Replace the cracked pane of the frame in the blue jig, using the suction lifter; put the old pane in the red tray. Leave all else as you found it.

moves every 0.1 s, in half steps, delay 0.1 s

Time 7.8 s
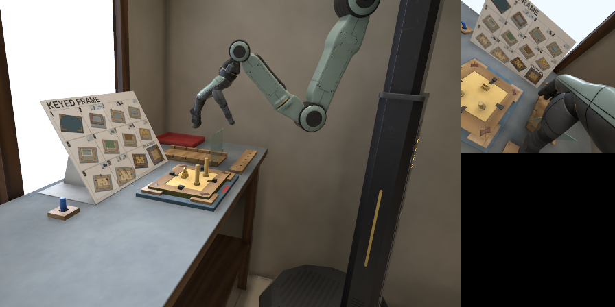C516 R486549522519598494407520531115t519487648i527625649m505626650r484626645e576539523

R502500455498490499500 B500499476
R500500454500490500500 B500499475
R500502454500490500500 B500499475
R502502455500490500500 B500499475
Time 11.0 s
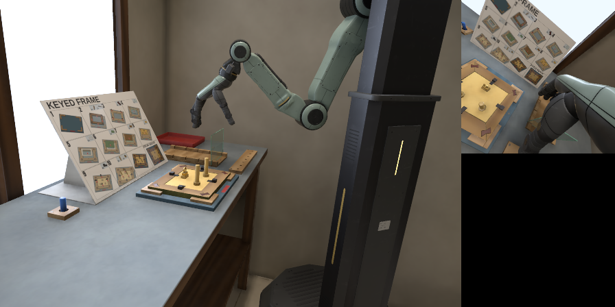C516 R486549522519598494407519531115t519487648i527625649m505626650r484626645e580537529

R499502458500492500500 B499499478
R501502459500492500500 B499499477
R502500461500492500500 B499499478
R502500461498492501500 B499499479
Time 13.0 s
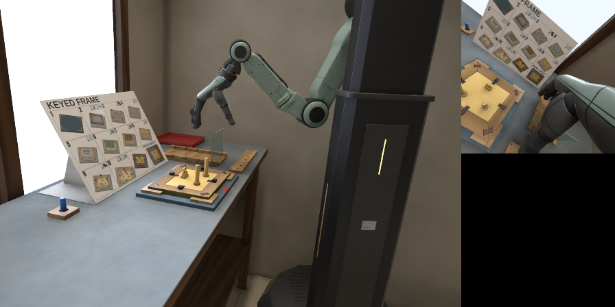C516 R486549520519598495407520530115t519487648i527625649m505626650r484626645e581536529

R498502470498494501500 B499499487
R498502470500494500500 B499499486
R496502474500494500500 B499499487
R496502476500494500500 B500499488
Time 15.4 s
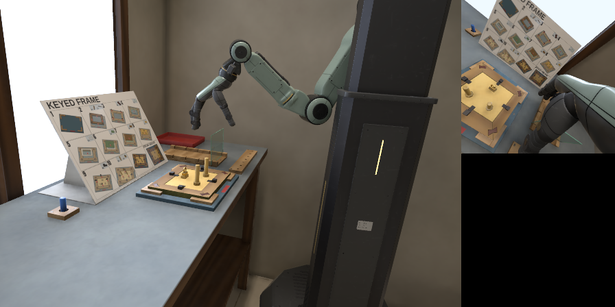C516 R486550517519598494406520528115t519487648i527625649m505626650r484626645e577533527

R501498504
R500500508
R500500506 B498499500
R501500504
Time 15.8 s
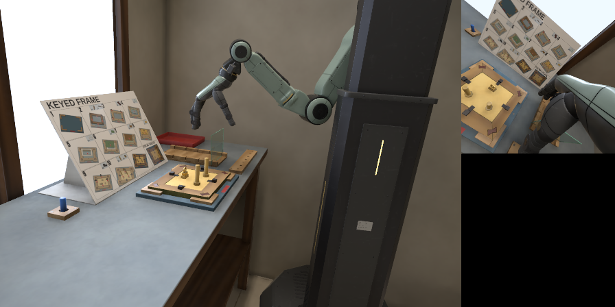C516 R486550518519598494406520528115t519487648i527625649m505626650r484626645e577533527

R501500504 B497499499
R502500509 B496499499
R503500511 B496499498
R501500511 B496499498
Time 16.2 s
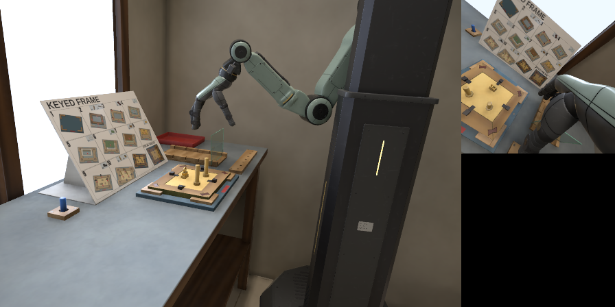C516 R486550517519598494406520528115t519487648i527625649m505626650r484626645e577533526

R501500511 B495499499
R501498511 B494499499
R503498511 B493499499
R503500513 B493499499
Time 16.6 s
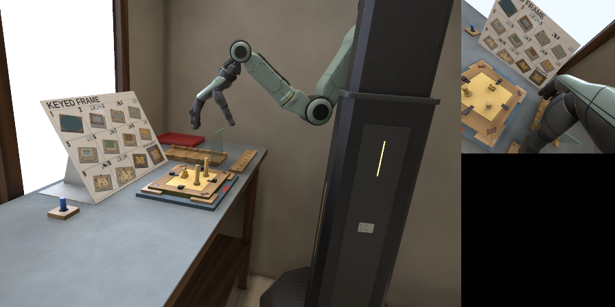C516 R486550518519598494406520528115t519487648i527625649m505626650r484626645e577533525

R502500515 B492499498
R504500518 B492499499
R504500518 B491499498
R504500518 B491499499
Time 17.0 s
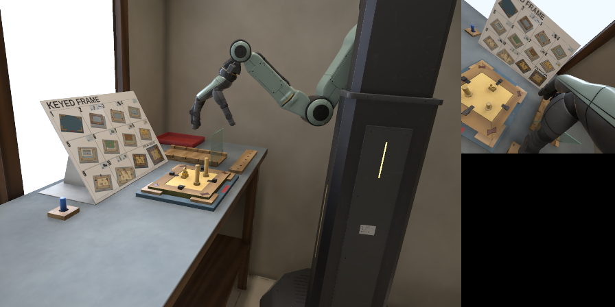C516 R486549518519598494406520528115t519487648i527625649m505626650r484626645e577533522

R504500518 B490499498
R503500519 B490499498
R503500521 B489499497
R502500523 B489499497
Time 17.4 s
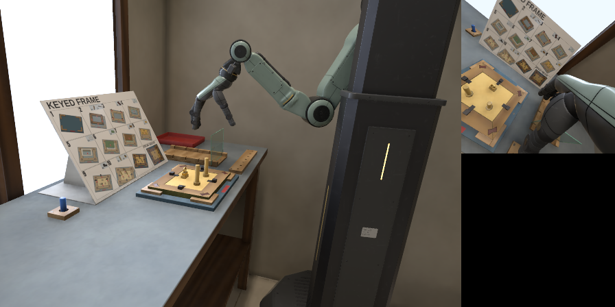C516 R486549517519598494406520528115t519487648i527625649m505626650r484626645e577534520

R504500526 B489499497
R504500524 B488499498
R505498522 B487499498
R509498521 B487499498
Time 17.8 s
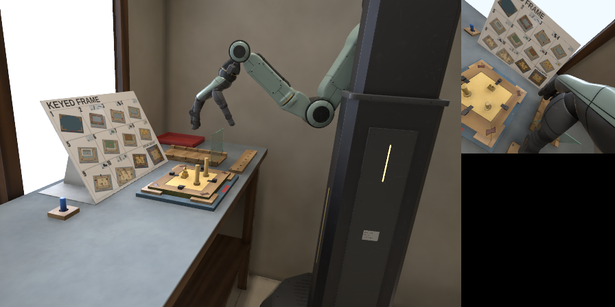C516 R486550518519598494406520528115t519487648i527625649m505626650r484626645e577534517

R512496524 B486499497
R516496527 B486499497
R513498528 B486499496
R513500530 B486499497
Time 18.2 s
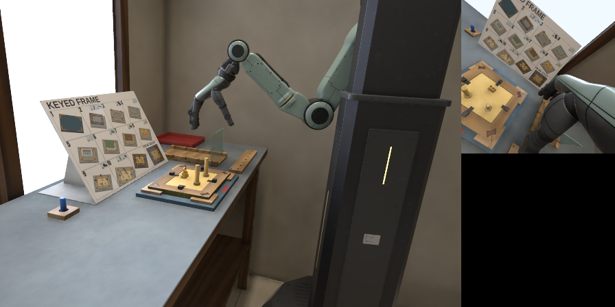C516 R485549517519598494406520527115t519487648i527625649m505626650r484626645e578535513

R511500528 B485499497
R511498528 B485499496
R513498530500502500500 B484499495
R512498532 B484499496
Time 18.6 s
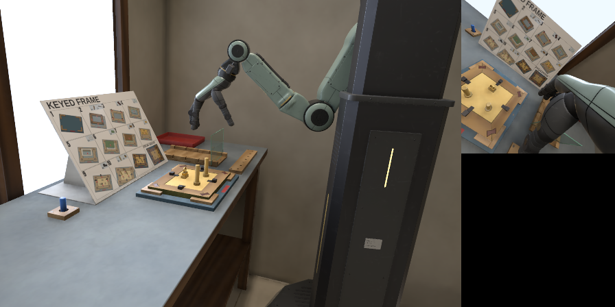C516 R485550518519598494406520527115t519487648i527625649m505626650r484626645e579535508

R512500532 B484500495
R510500532 B484500495
R510500532 B484500496
R508498531 B484500496
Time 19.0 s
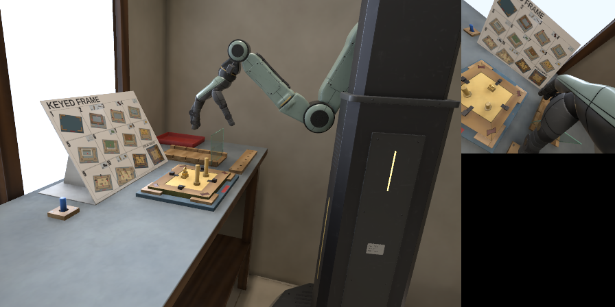C516 R486550518520598494406520528115t519487648i527625649m505626650r484626645e580536505

R509500529 B483500496
R508500531 B483500496
R508500531 B483500496
R509500536 B483500496
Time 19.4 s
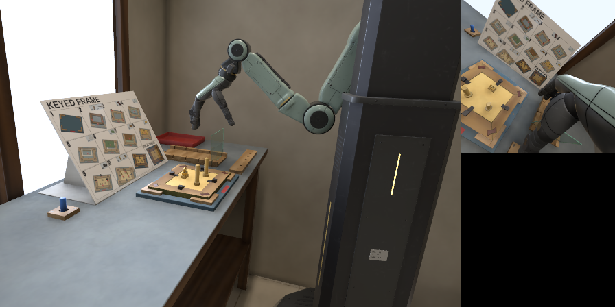C516 R486549518520598494406520528115t519487648i527625649m505626650r484626645e579536500

R509502536 B482500496
R507502535 B482500496
R506500533 B483500495
R508500533 B483500495
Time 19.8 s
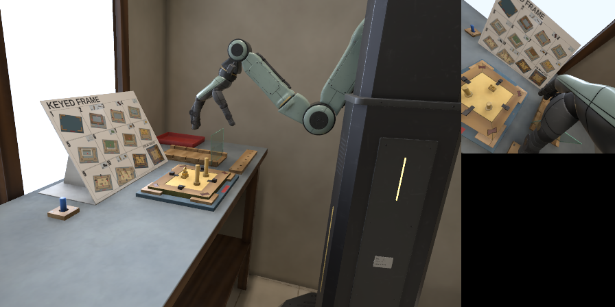C516 R486549518519598494406520528115t519487648i527625649m505626650r484626645e578535494

R507502535 B483500496
R508502533 B483500497
R508500533 B482500497
R506500533 B482500497
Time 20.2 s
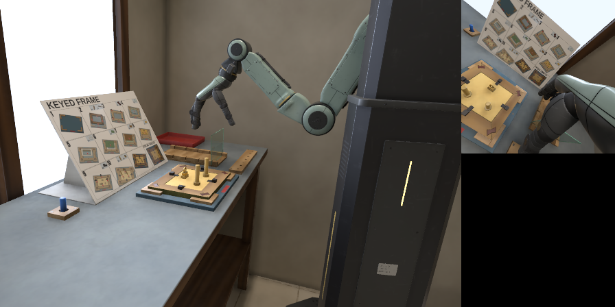C516 R486549518520598494406520528115t519487648i527625649m505626650r484626645e577535491

R506500533 B483500496
R508502533 B483500496
R507502535 B483500497
R508500533 B483500497
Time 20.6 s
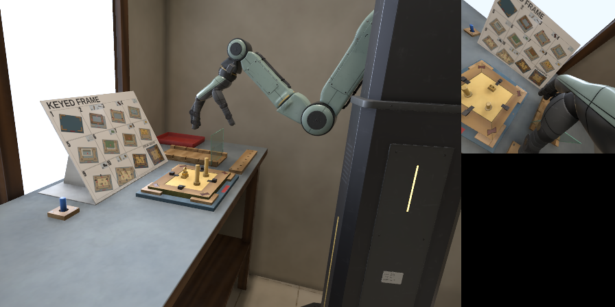C516 R486550518520598494406521528115t519487648i527625649m505626650r484626645e575534485

R506500531501500502500 B483500498
R507502529 B483501498
R508502531 B484501498
R508500533 B484501499
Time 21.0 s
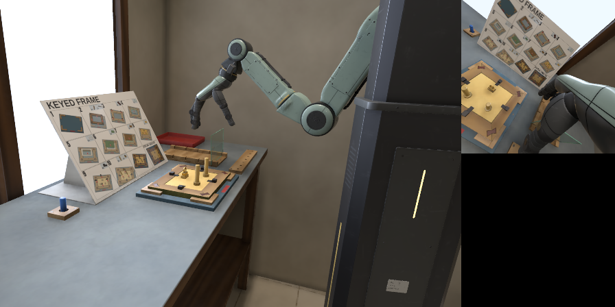C516 R486549518519598494406520529115t519487648i527625649m505626650r484626645e575533482

R506500531500500500500 B484501500
R505500528 B484501500
R505500526 B484501500
R505500526 B485500500
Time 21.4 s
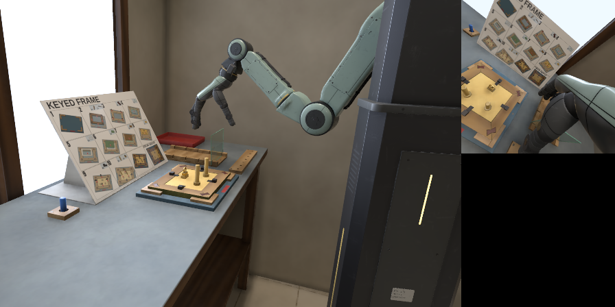C516 R486549518519598494406520529115t519487648i527625649m505626650r484626645e573532478

R507502527 B485500501
R507502529 B486500501
R509500529 B486500500
R507500529 B486500500
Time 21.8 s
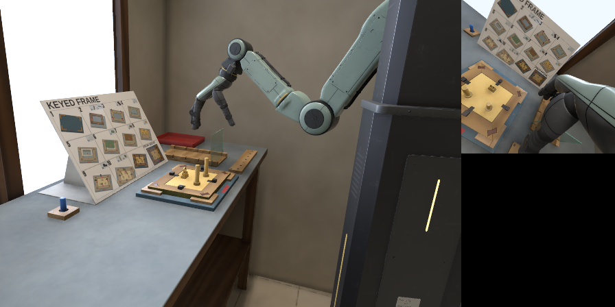C516 R486549517519598494406520529115t519487648i527625649m505626650r484626645e572531474

R507500527 B486500500
R506500524 B487500500
R506500524 B488500500
R508502525 B488500500
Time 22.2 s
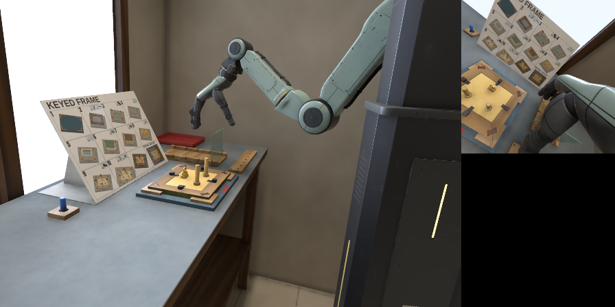C516 R486549517519598494406520529115t519487648i527625649m505626650r484626645e570530471

R508502525 B488500500
R506500522 B489500500
R505500520 B489500500
R505502520 B489500501
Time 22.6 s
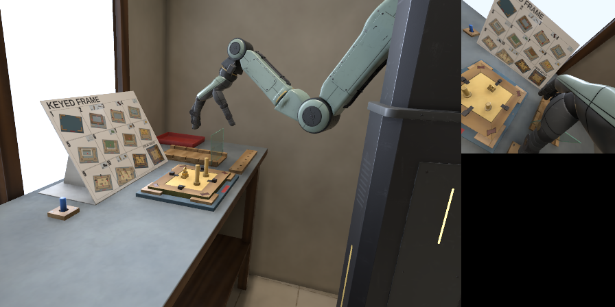C516 R486549518519598494406520529115t519487648i527625649m505626650r484626645e570529469

R506500518 B490500500
R506500518 B491500500
R506500518 B491500500
R506500516 B492500500
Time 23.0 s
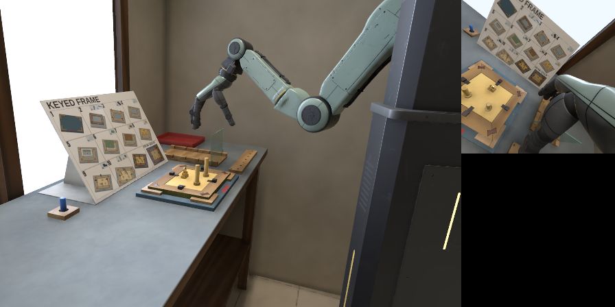C516 R486549517519598494406520529115t519487648i527625649m505626650r484626645e569528467

R507500514 B493500500
R507502514 B493500500
R505502514 B493500501
R505500512 B494500500
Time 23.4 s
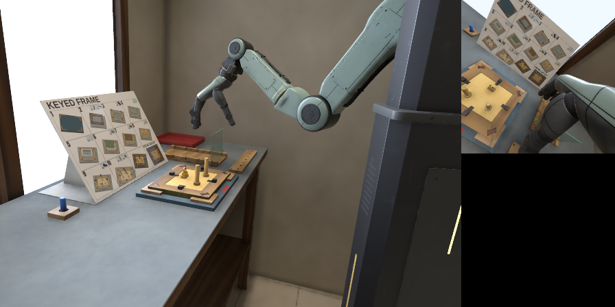C516 R486550518519598494406520529115t519487648i527625649m505626650r484626645e568527465

R506500510 B495500500
R504500509 B495500500
R504500509 B495500500
R504500507 B496500500
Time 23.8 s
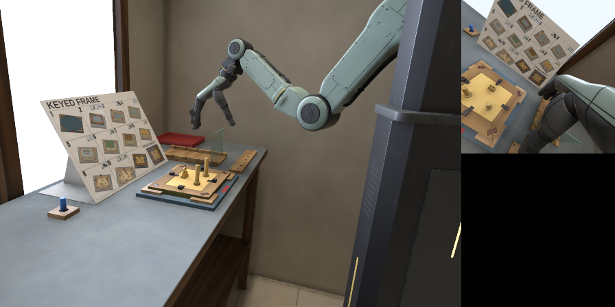C516 R486549518519598494406520529115t519487648i527625649m505626650r484626645e567526464

R505500505 B497500500
B498500501
R503502503 B498500500
R503502503
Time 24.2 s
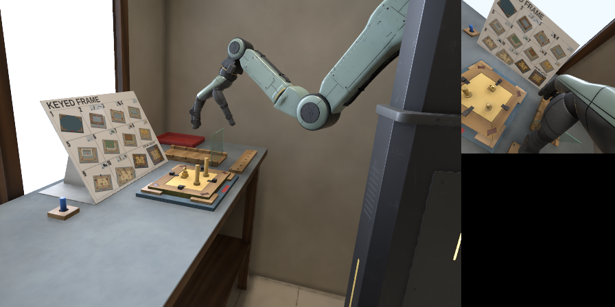C516 R486549517519598494406520529115t519487648i527625649m505626650r484626645e567526463

hold
R504500501500498500500 B500500501
B500500502
B500500503
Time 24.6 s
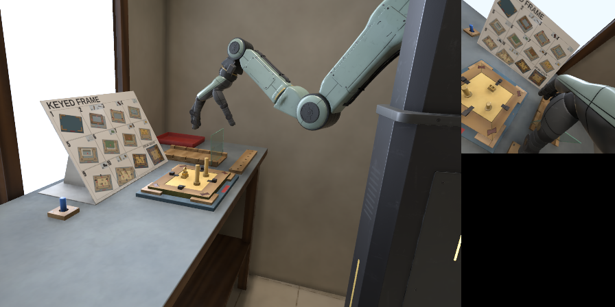C516 R486549518519598495406520528115t519487648i527625649m505626650r484626645e567526464

R506500502 B500500505
R507500504500502500500 B500500506
R509502506 B500500508
R512502509500504500500 B500500509
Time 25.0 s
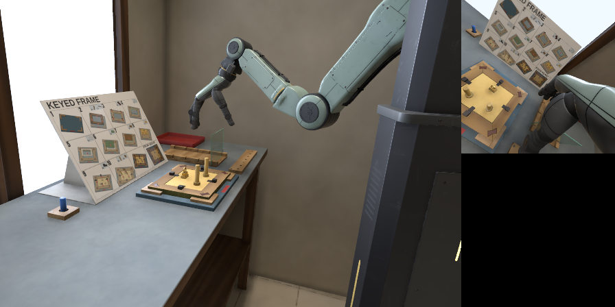C516 R485549516519598495406520527115t519487648i527625649m505626650r484626645e566526463

R515500512 B500500510
R517500515499504502500 B500500512
R518500517499504502500 B500500513
R520502518500504500500 B500500514
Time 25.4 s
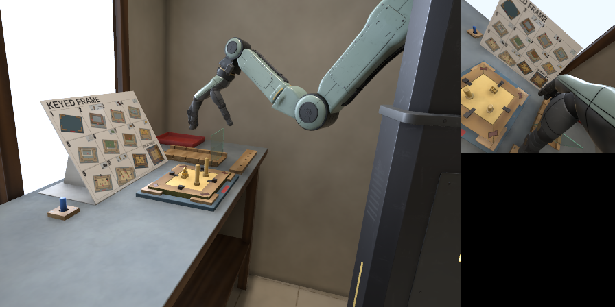C516 R484549515519598495406520526115t519487648i527625649m505626650r484626645e566526463

R523500521500506500500 B500500515
R525500523500506500500 B500500517
R526500526500506500500 B500500518
R528502526500506500500 B500500519
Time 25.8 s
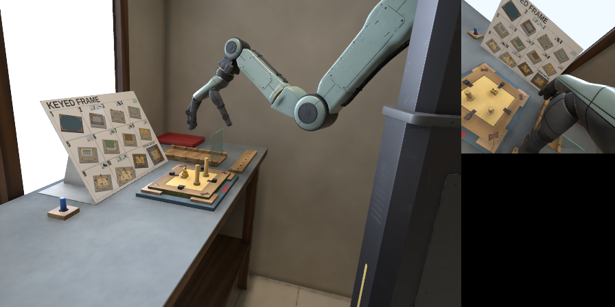C516 R483549514519598495405520526115t519487648i527625649m505626650r484626645e565526463

R532502529500506500500 B500500519
R533500532500508500500 B500500520
R534500534500508500500 B500500521
R534500534500508500500 B500500522
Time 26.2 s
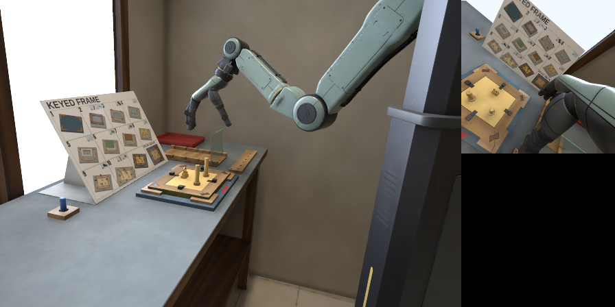C516 R482549513519598495405520525115t519487648i527625649m505626650r484626645e564526462

R534500534500508500500 B500500522
R536502536500508500500 B500500523
R538502537500510500500 B500500524
R538500537500510500500 B500500524
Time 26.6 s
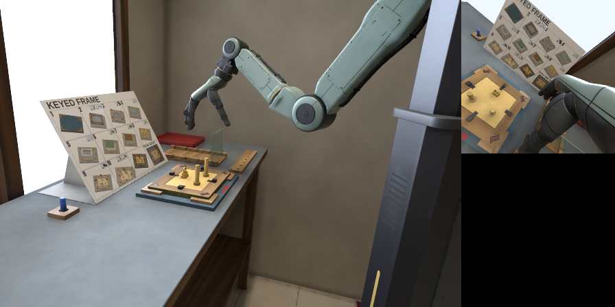C516 R482549513519598495405520524115t519487648i527625649m505626650r484626645e563527462

R539500539500508500500 B500500524
R541502542501510498500 B500500524
R541502542501510498500 B500500524
R539500539500510500500 B500500524
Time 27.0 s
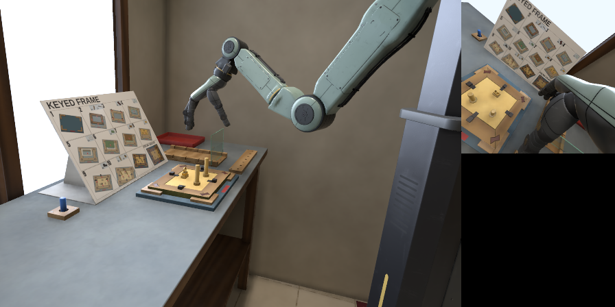C516 R481549512519598495405520524115t519487648i527625649m505626650r484626645e562527462

R541500540500510500500 B500500525
R541502540500510500500 B500500524
R539502539500510500500 B500500524
R541502542500510500500 B500500523
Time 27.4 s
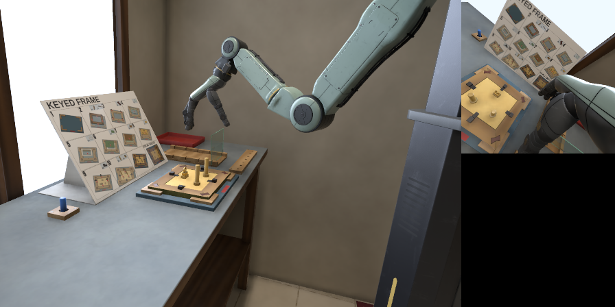C516 R481549512519598495405520524115t519487648i527625649m505626650r484626645e562527462

R541502542500508500500 B500500523
R539502539500508500500 B500500522
R538500537500510500500 B500500522
R537500539500510500500 B500500521
